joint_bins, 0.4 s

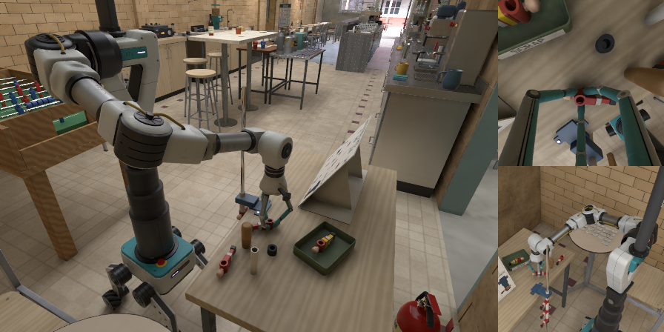R joints 77 9 -104 89 75 -74 -125, 540 90 20, 0 0 -100, -88 -47 0, 19, tips 0 -15 197, 12 5 197, -17 10 199. Torso joints 373. Base. Camera 871 -548 661, -48 72 -50, 83 56 2

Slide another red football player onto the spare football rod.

134 130 132 135 133 122 130 5 128 127 129 127 130 129 127 127 128 128 128 128 128
